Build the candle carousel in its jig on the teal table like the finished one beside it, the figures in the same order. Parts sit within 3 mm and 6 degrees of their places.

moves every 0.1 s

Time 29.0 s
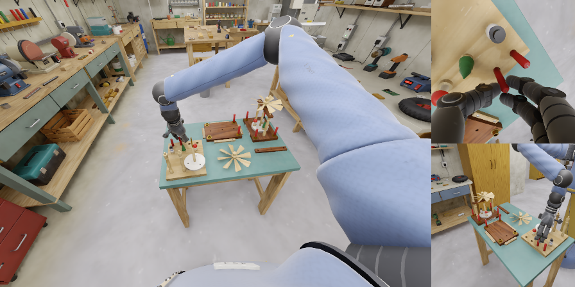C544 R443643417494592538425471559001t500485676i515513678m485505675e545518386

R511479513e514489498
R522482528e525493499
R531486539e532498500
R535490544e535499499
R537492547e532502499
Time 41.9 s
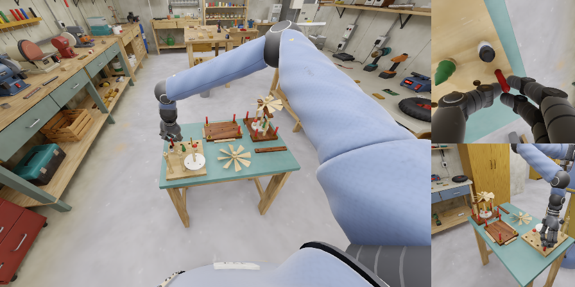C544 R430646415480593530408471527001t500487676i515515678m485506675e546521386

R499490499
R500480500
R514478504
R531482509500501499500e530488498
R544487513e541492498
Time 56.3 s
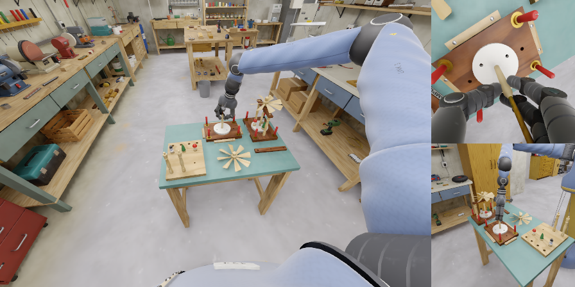C544 R507633454485595526411475539000t500488676i515515679m485505676e606516374

Ri500489496
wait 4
R499499499t500503499i500494498
Rt500499500i500499500
Rt500498500i500502500m500502500
Rt500497500i500503500m500503500
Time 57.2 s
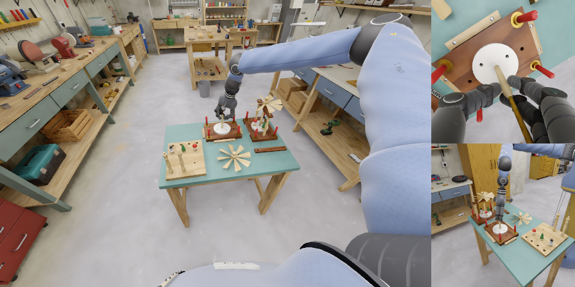C544 R507633454485595526411475539002t500486676i515516679m485505676e606516374

Rt500497500i500504500m500505501
Rt500496500i500504500m500505501
Rt500498500i500502500m500503500
Rm500502500
Rt500499500i500499499m500505500
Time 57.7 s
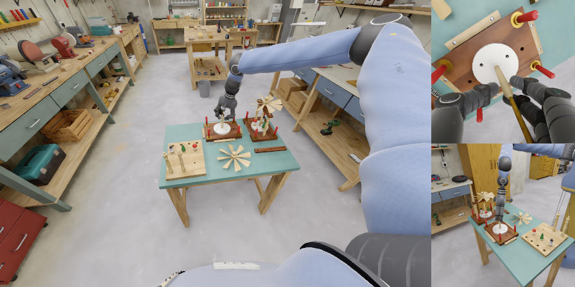C544 R507633454485595526411475539010t500482676i515520679m485510676e606516374

Rm500506501
R498496496t500492500i500506499m500513501
R495493490t500487501i500511500m500516502
R492489483t500489500i500510500
R489486478
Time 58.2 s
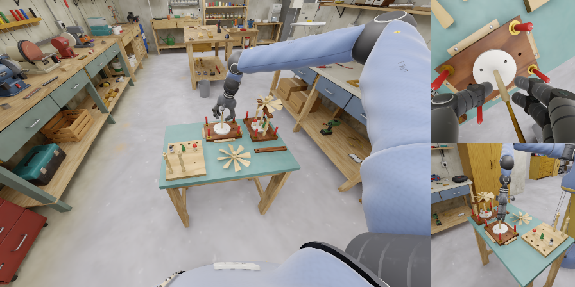C544 R505630449484595526411475539035t500470677i515528678m485527678e607515374

R485487475500496498500
R479491472500490497500t500499500e490491502
R474495470501485495500e484490504
R472498469502480494500e481491505
R472500469502477493500e480492506
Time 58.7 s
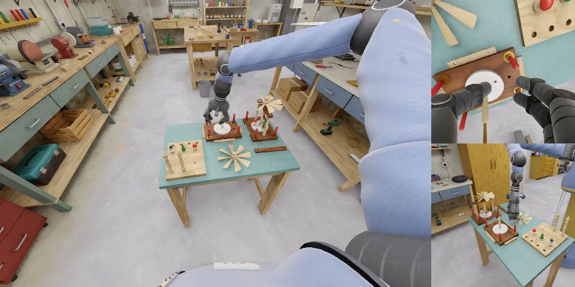C544 R493627434486596525403482515038t500469676i515530678m485529678e601509375

R474502471502477493500e480493506
R475503472503476494500e480494505
R476504472504476494500
R476503472505476494500
R475504473505475495500
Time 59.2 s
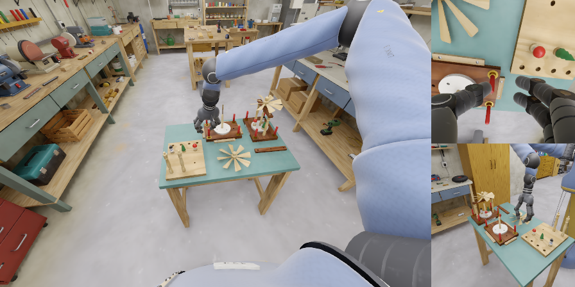C544 R481630420486596526404493474038t500469677i515530678m485529678e590505377

R475507473505476496500e483497504
R475509472506477496500e482499505
R475511472506479497500e482504506
R477514474505482498500e485508506
R483515480504486499500
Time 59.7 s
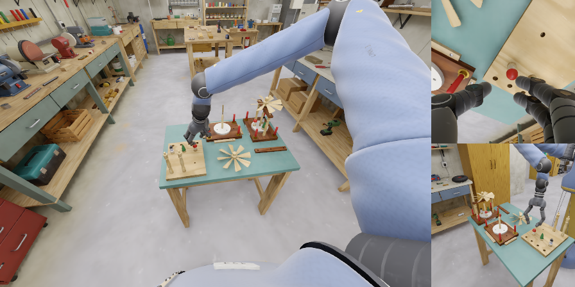C544 R468637406481594530423504436038t500469677i515530678m485529678e580504380

R490514488502491499500
R495511494501495500500
hold
hold
hold
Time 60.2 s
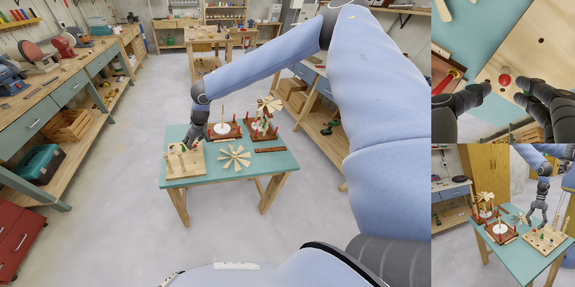C544 R466641404479593530427506431038t500469677i515530678m485529678e578507381

hold
R500509498
R500518498t500503500i500497500m500497500
R500520499t500503499m500497499e496514504
R499514499t500503500i500497500m500496500e496510503
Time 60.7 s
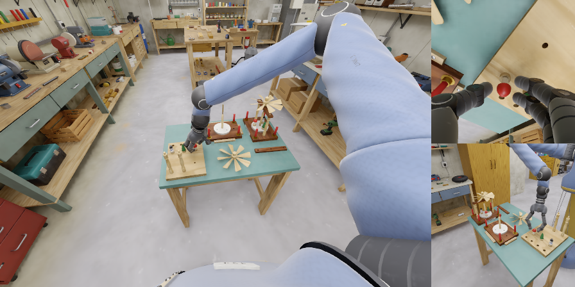C544 R466648403479593530427506431033t500472676i515527678m485527678e577511382

R499508499
R500503499t500505499i500497499m500496499
R500501499t500501500i500499500m500499500
Rt500504499i500496499m500497499
Rt500503501i500496501m500496501
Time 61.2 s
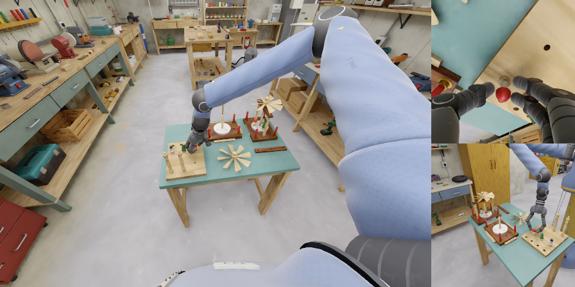C544 R466650403479593530427506431026t500475676i515524678m485524678e577513383

hold
Rt500503501i500496501m500496501
Rt500501500i500499500m500499500
Rt500504498i500497498m500497498
Rt500507497i500496498m500494497
Rt500508497i500495498m500493497
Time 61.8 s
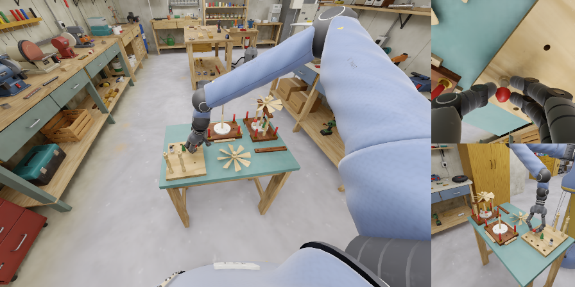C544 R466650403479593530427506431019t500479676i515519677m485521678e577513383

Ri500496499m500492498
Ri500497499
hold
Rt500506498i500498500m500491497
R499494499
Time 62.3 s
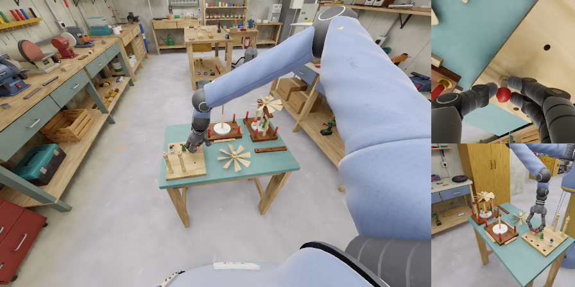C544 R466650403479593530427506431016t500480676i515515676m485522678e577513383

R499487499
R505477497500497499500
R516467492500492499500
R527462493500487500500e547478482
R537462499500483500500e558482477
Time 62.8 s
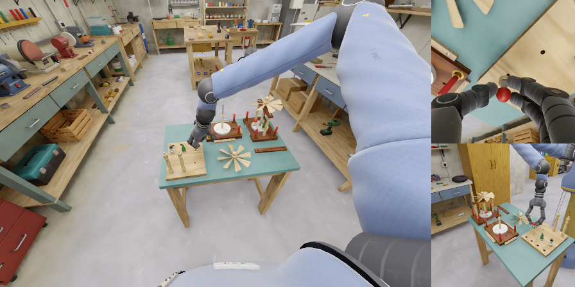C544 R473637402477593528435506424015t500480676i515514676m485521678e589505378

R541466508499480500500e562487474
R541471515499478500500e560493473
R539475520499478500500e551497475
R537478524499477500500e543498477
R535480528500476500500e532499481
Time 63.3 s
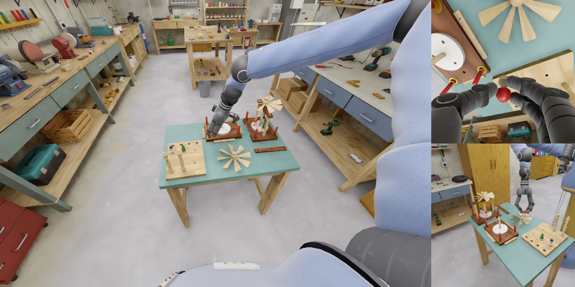C544 R494622410468593516470506405015t500480676i515514676m485521678e616500364

R533483530500476500500e525508488
R530486533500476500500e517514495
R528489536500476499500e505507500
R524492538500475499500e490499506
R520492541500475500500e481501512
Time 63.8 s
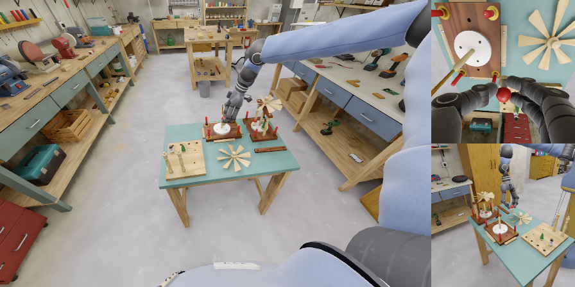C544 R510616429464593500515505401015t500480676i515514676m485521678e622502361

R517496544501476500500e474507518
R514500545501476499500e463506522
R509505546501476499500e451510528
R502510547501477499500e441518532
R495518544501478499500e433524533
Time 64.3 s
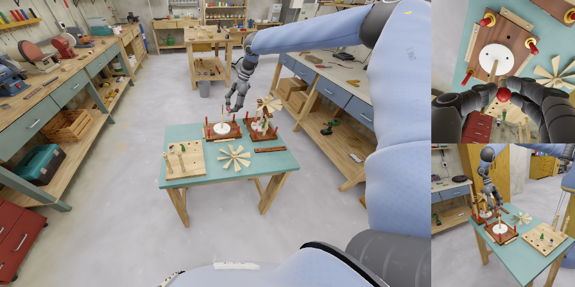C544 R517617454467593484557506418015t500480676i515514676m485521678e601506373

R489528538501479499500e427533532
R483534527501481499500e429540528
R480539513501484499500m500490497e442537520
R482535501501488499500e460527512
R488526494501492499500e476520507
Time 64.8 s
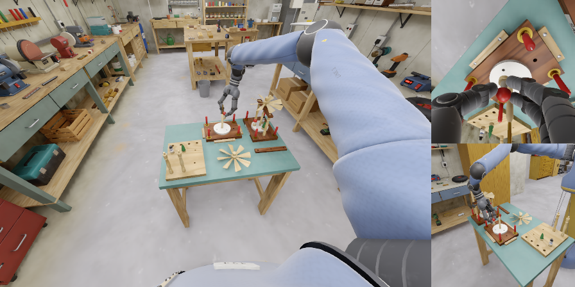C544 R510635465474593474580506440015t500480676i515514676m485521678e572521384

R493514494501495500500
R496509496501498500500
R498505498
hold
R499500498
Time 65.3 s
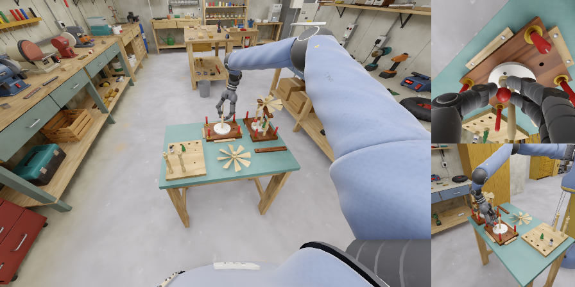C544 R508641464475593474582506444015t500480676i515514676m485521678e570524385

hold
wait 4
R500498498
hold
hold
hold
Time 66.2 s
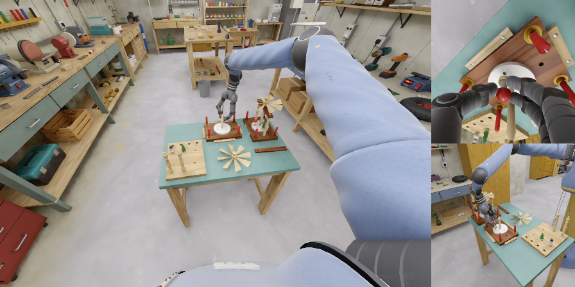C544 R508641464475593474582506444015t500480676i515514676m485521678e570524385

R499500498
R499502499
R500503499
R500504499
R500505499
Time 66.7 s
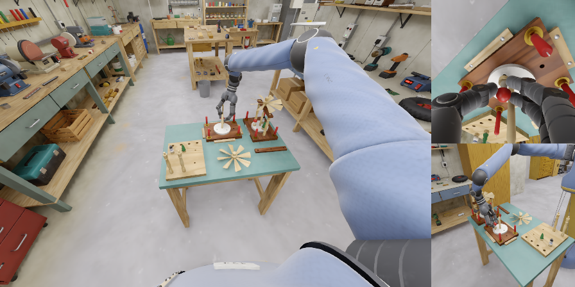C544 R508643465475593474582506444015t500480676i515514676m485521678e570525386

R499505498
R499504499
R499503499499500500500
R499503499
R500502499
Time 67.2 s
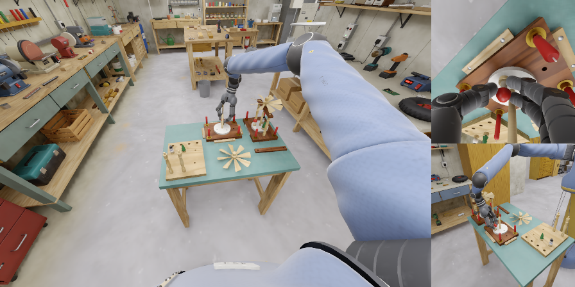C544 R508646465475593473582506444015t500480676i515514676m485521678e568527386

R500501498
R500499498
hold
hold
Rt500505499m500491497
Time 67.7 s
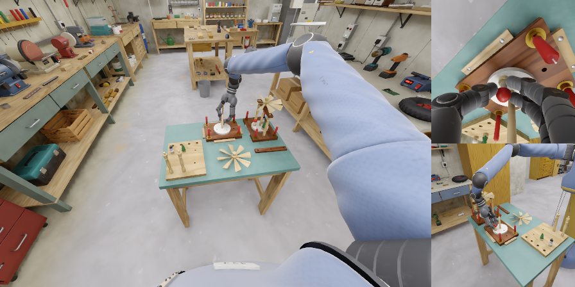C544 R508646465475593473582506444015t500480676i515514676m485521678e568528386

Rt500502500m500497499
Rt500499500i500501500m500501500
Rt500498500i500502500m500502500
Rt500497499i500504500m500503500
Rt500496500i500505500m500504500
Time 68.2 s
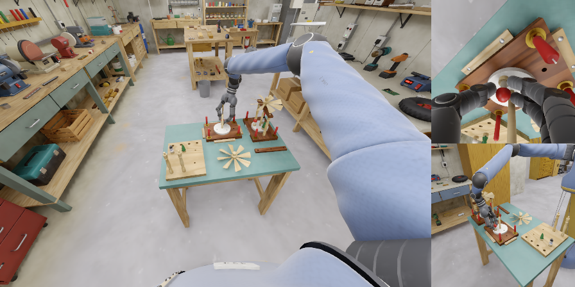C544 R508646465475593473582506444020t500477676i515515676m485523678e568528386

Rt500495500i500508501m500504500
Ri500508502m500502500
R499497498t500496501i500508502m500502500
R499486498t500496501i500507501m500503500
R501472498500501499500t500501500i500501500m500498499
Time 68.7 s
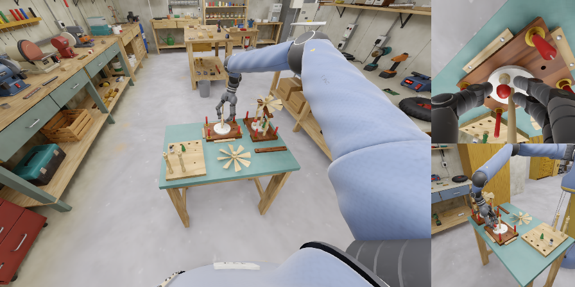C544 R508643464475593473582506444034t500471677i515527678m485528678e568526386

R508464495500507499500t500503499i500496499m500496499
R515464489499513498500t500503500i500498500m500497500
R518471479499518498500t500502500i500499500m500499500e548486488
R516478469498521498500e560491483
R512483462498524498500
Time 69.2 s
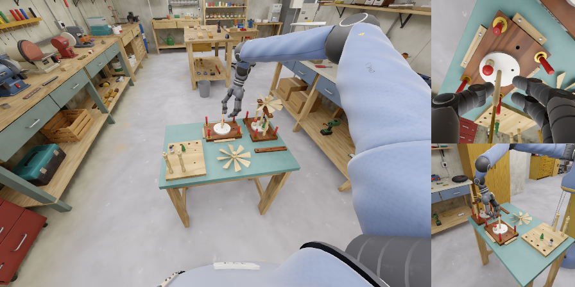C544 R516628455472594480562502422028t500474676i515524678m485525678e591516379

R507486459498526497500
R503489458497527497500
R500491459497527498500
R497494460497527499500
R494495462497527499500
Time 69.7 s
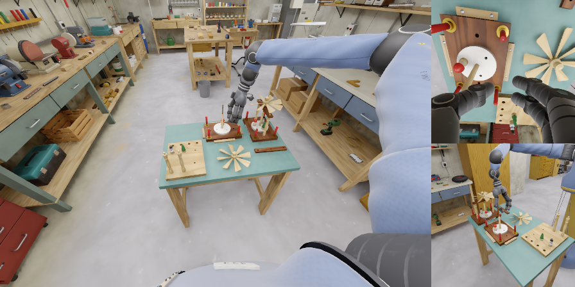C544 R516623434468595492516497401028t500474676i515524678m485525678e620521368

R490497463496527499500e525511487
R488498465496527499500e518508490
R486499467496527499500e513509493
R483499469496528500500e510509495
R480501471496528500500
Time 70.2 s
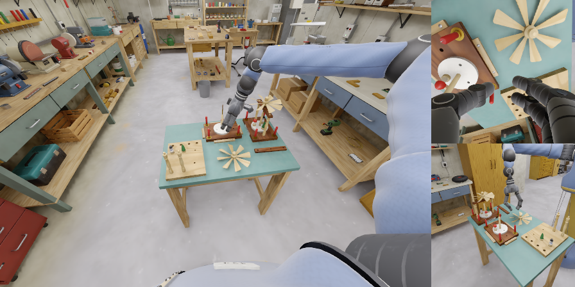C544 R509623417468595502465491407028t500474676i515524678m485525678e630525363

R477501473496527501500
R475502475496527501500
R474502477497528501500
R472503480497527501500e483503511
R470503481497527502500e481502512
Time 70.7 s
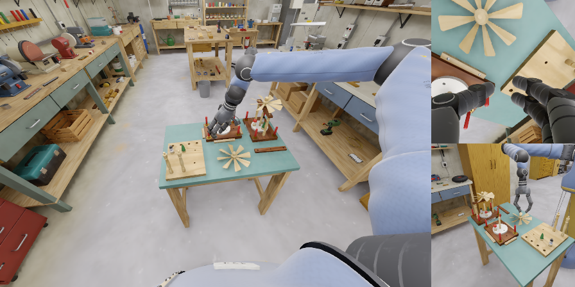C544 R496625406470595512425485436028t500474676i515524678m485525678e625528367

R468503484497527502500
R467505486497528502500
R465505489497528502500e465496518
R463505491498528503500e460493518
R461505493499528503500e455499519
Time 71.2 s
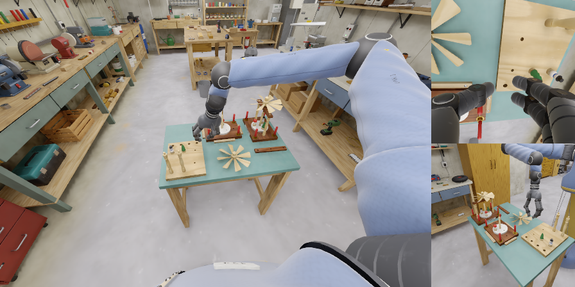C544 R478628400475594522404478483028t500474676i515524678m485525678e607526376

R460507494499527503500e451505519
R459508498499526503500e448504517
R457508500500526503500
R458509502500523503500e445503513
R461509504500520502500e447491509
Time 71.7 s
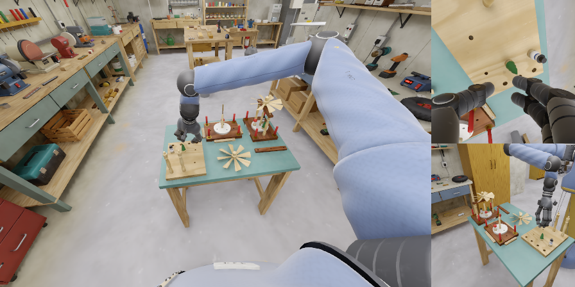C544 R456633401482594530408474528028t500474676i515524678m485525678e578527385

R470510506500515502500e457489505
R479508506501510501500e473498503
R490504503501505501500
R497501500
hold
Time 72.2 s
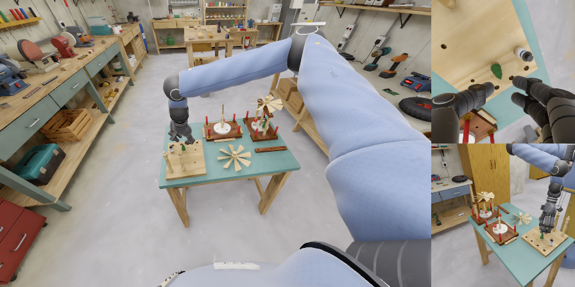C544 R449636403485593532412472540028t500474676i515524678m485525678e564524386

hold
R499499499
hold
hold
R500499500
hold
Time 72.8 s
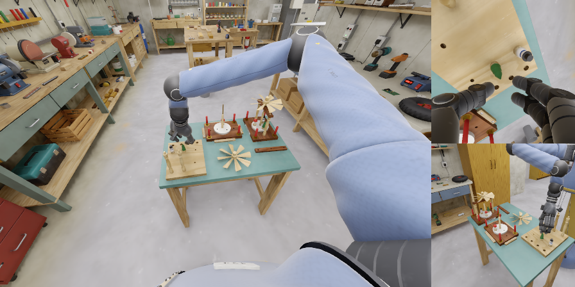C544 R449636403485593532412472539028t500474676i515524678m485525678e564524386

R499499499
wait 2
R499510499
R500521499500500499500t500503500i500497500m500497500
R500523498t500502500i500499500m500499500
R500518499t500502500i500497500m500497500
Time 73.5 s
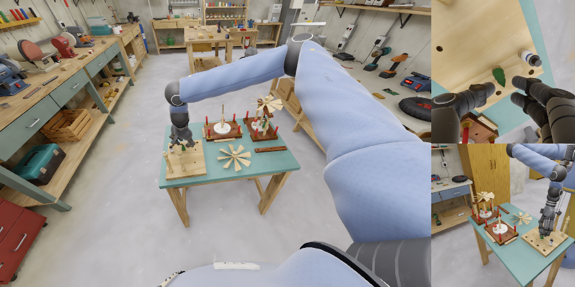C544 R449644403486594532412473539025t500476676i515523678m485523678e563529387

R499510499t500501500i500499500m500499500
R499504498t500504499i500497499m500497499
Rt500501500i500500501m500500501
Rt500503499i500498499m500498499
Rt500501501i500498501m500498501
R500499499t500503501i500495500m500495500
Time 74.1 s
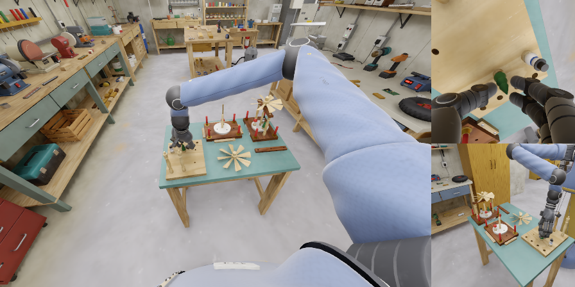C544 R449647403485594532412473539019t500479676i515521678m485521678e562531388

Rt500503501
Rt500505500i500495500m500495500
Rt500505500i500495500m500495500
Rt500505500i500495500m500495500
Rt500500499i500500499m500495500
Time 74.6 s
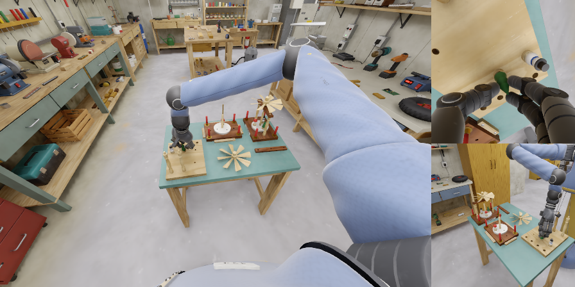C544 R449647403485594532412473539009t500483677i515516679m485514678e563531387

Rt500499499i500500499m500495500
R499499499m500495500
Rm500495500
Rt500504499i500497499m500499499
Rt500507498i500495498m500498498
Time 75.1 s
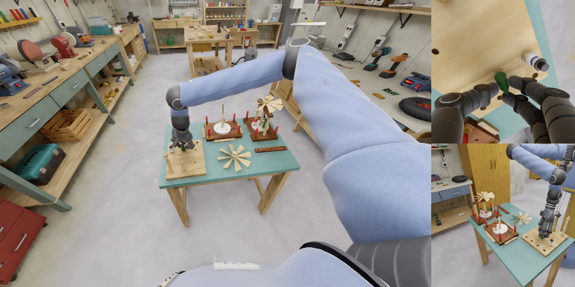C544 R449647403485594532412473539008t500482676i515517678m485508678e563531387

Rt500510497i500493498m500497498
Rt500508497m500497498
Ri500492498m500497499
Ri500490497
hold
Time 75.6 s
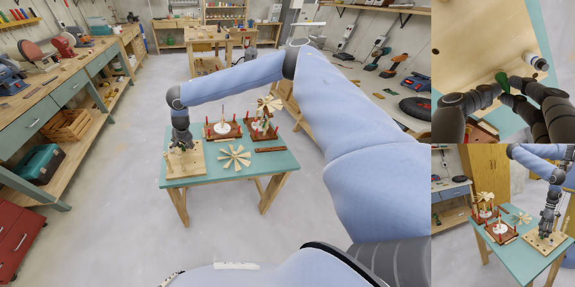C544 R449647403485594532412473539002t500487675i515517679m485505676e562531387

hold
R499491499e501495500
R500483502e503490499
R501477517501501500500e506487498
R505478533500503500500e507491498
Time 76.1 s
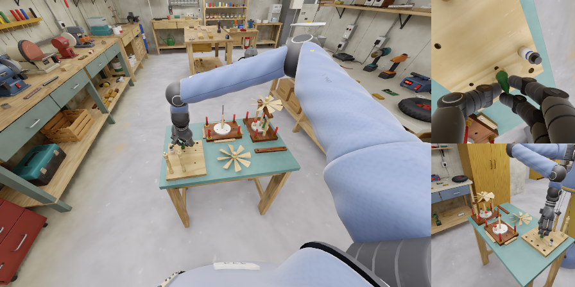C544 R450642406486593533412473540001t500487675i515517679m485504676e563528387

R511479548500506500500e511492498
R518486553500507500500e514496498
R525491552500508500500
R532492549501509500500t500505499i500489496m500499500
R540494543501509500500
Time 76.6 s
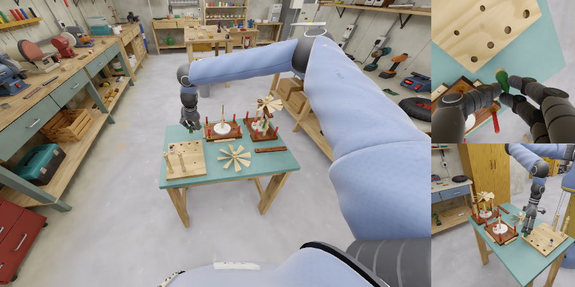C544 R461635433490594533418473551001t500487675i515517679m485504676e571525386

R547496537501509500500e530501495
R552498530501509500500e532501494
R553500521501508500500e537503492
R551502513501507500500e535505492
R547502507501506499500e534505491
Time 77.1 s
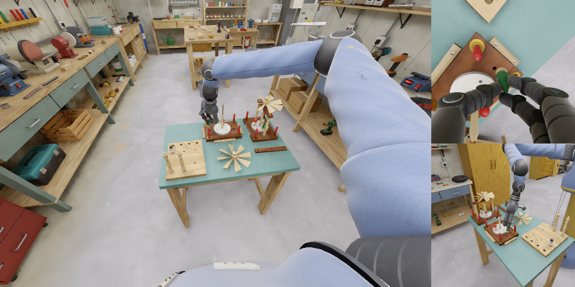C544 R488635448495593535427472563001t500486676i515516679m485503676e589526382

R534503502e525505493
R521504499500502500500e517505495
R509504498
R502503499
R499502499
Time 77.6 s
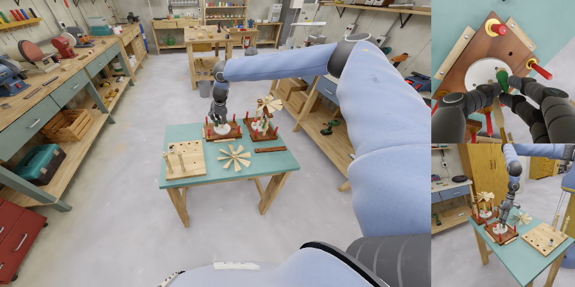C544 R499638449496593536430472565001t500486676i515516679m485503676e598527380

R499501499
hold
hold
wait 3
R499498498
hold
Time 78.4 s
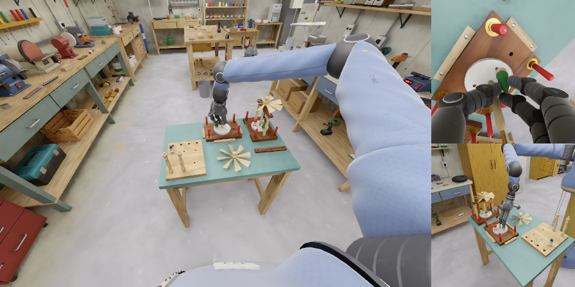C544 R499638449496593536430472565001t500486676i515516679m485503676e597527380

hold
hold
R500499498499500497500
R501500498497500494500
R498499499496500492500
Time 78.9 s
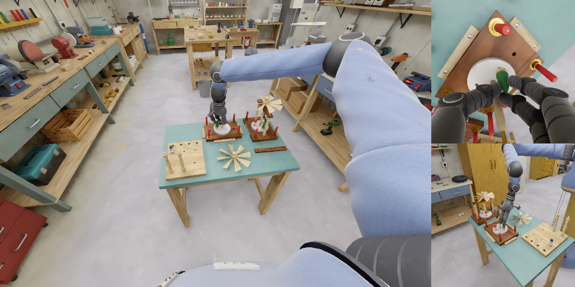C544 R499639449501594533428478566001t500486676i515516679m485503676e594527381

R496498500497500493500
R496498500498500495500
hold
hold
hold
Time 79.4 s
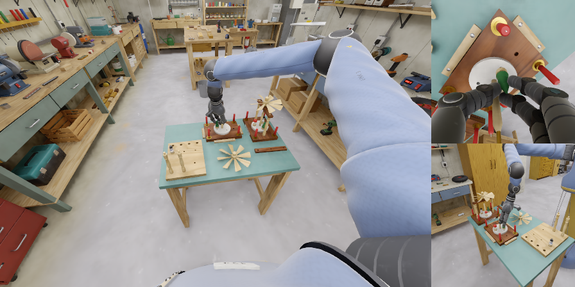C544 R498639449507595530427484566001t500486676i515516679m485503676e587525382

hold
R499500499
R500501499
R500503499
R499504499
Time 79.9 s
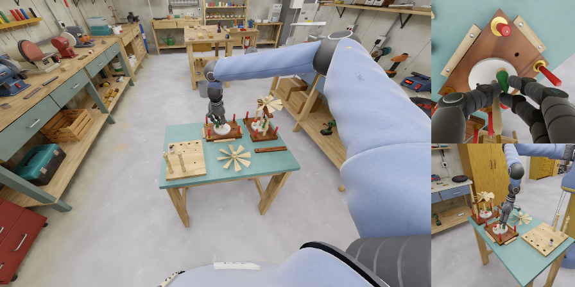C544 R499640449507595530427484566001t500486676i515516679m485503676e587526383

R499504499
R499503498501500500500
R500503498
R500503498
R499503499i500489495
